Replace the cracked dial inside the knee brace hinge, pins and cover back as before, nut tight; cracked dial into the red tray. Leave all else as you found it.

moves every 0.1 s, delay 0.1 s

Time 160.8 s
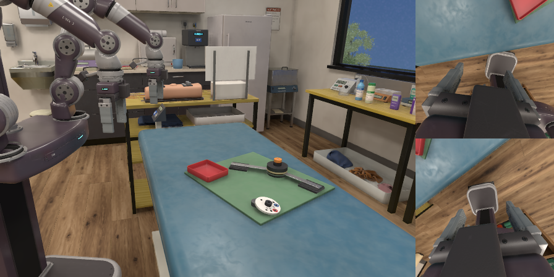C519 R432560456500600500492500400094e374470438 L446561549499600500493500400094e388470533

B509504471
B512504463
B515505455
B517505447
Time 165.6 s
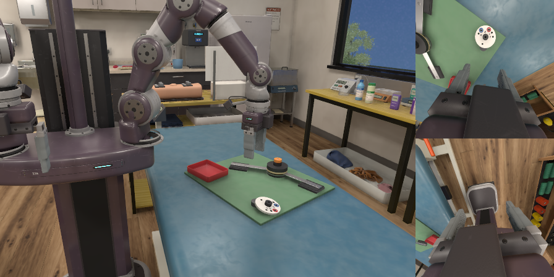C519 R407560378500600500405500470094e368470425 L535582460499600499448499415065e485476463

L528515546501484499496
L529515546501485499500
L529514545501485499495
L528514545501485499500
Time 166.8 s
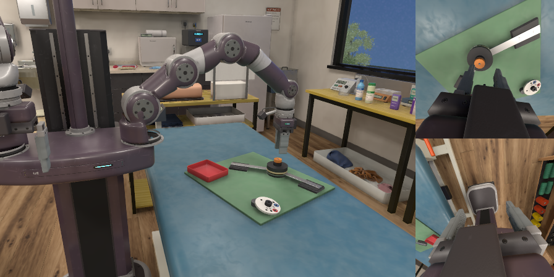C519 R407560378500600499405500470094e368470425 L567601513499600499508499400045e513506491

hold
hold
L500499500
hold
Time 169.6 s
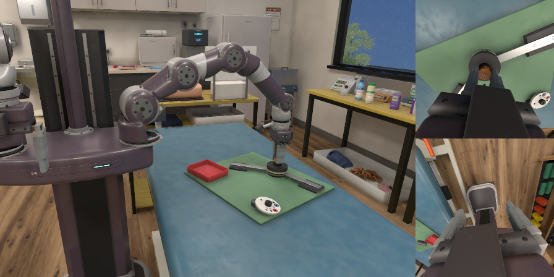C519 R406560378500600499405500470094e368470425 L566613515501600500514500401028e515513493

L499512499500480501500
L499510499499477501500
L499510499499484501500
L499510499500493500490
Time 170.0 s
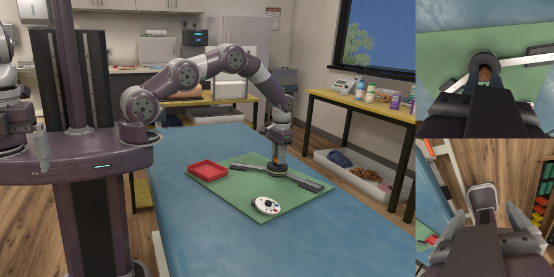C519 R406560378500600499405500470094e368470425 L566613515500600500540500408027e515514493

hold
hold
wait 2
L499506499499492500500
L499504499499482500500
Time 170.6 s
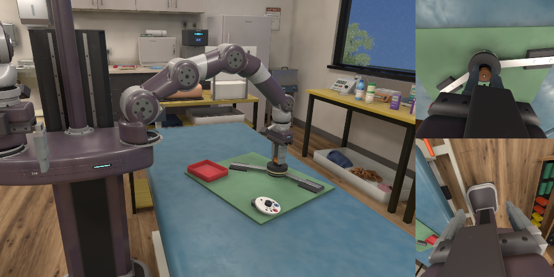C519 R406560378500600499405500470094e368470425 L566613515501600500543500410027e515514493

L499503499499467500500
L499502499499454500500
L499502499499447500500
L499502499499446500500
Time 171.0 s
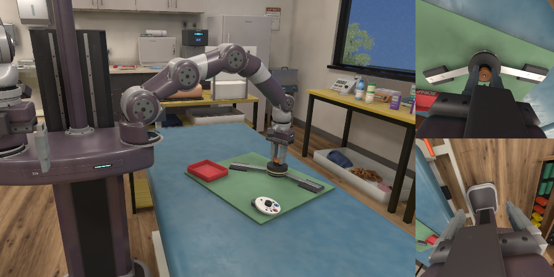C519 R407560378500600499405500470094e368470425 L566613515500600501576500436027e515514493

L499502499499447500500
L499501499499447499500
L500501499499446499500
L500501499499446499500
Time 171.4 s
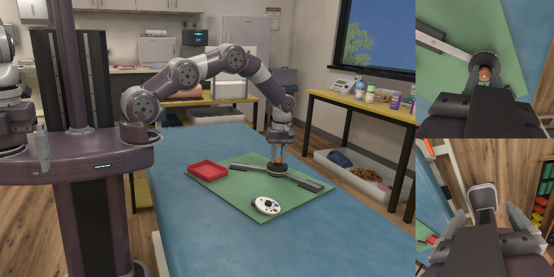C519 R407560378500600499405500470094e368470425 L566613515499600501600500506027e515514493

L500501499499446499500
L500500499499446499500
L500500499499446499500
L500500499500447499500
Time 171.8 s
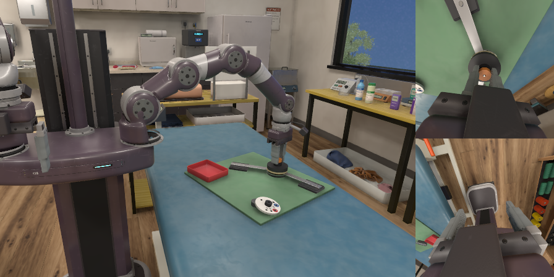C519 R407560378500600499405500470094e368470425 L566613515499600500567500575027e515514493

L501499499500447499500
L501499499500450499500
L500499500500467499500
L500499500
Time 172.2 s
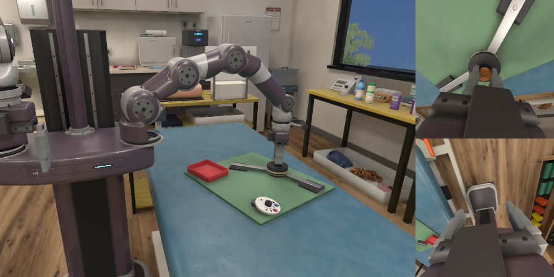C519 R407560378500600499405500470094e368470425 L566613515499600500492500600027e515514493

hold
hold
L500499500500500499511
hold
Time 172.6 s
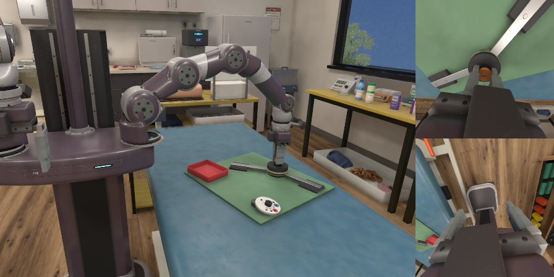C519 R407560378500600499405500470094e368470425 L566613515499600500487500599027e515514493

hold
hold
L499499499500512500500
L499499499500534500500
L499499500501551500500
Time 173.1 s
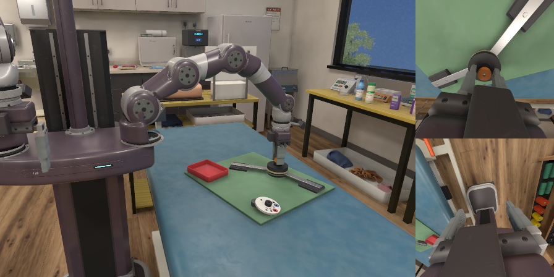C519 R407560378500600499405500470094e368470425 L566613515500600500493500600038e515513493

L499498500501556500500
L499498500500557500500
L500499500500557500500
L500499500500557500500
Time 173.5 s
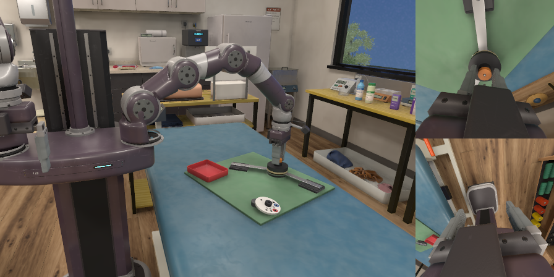C519 R407560378500600499405500470094e368470425 L566613515500600500564500577038e515513493

L499499499500557500500
L499499500501556500500
L499499500501557500500
L499498499500557500500
